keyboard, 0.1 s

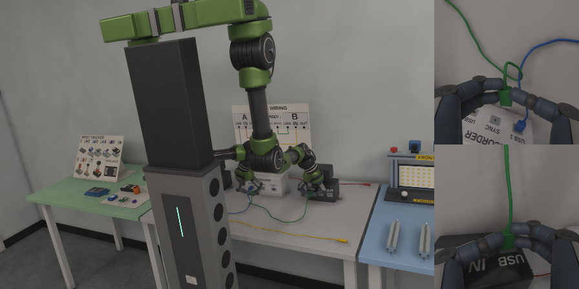R 320 792 1553, -12 97 23, -92 -20 33, 8, tips 0 -11 126, 12 12 129, -12 16 132. L 56 762 1585, 21 98 6, -93 18 31, 9, tips 0 12 126, 12 -12 129, -12 -15 131. Base. Camera 1576, -4 29 95, 99 15 0

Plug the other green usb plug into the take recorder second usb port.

R> x8 L> d14 f2 w4 e4 x9
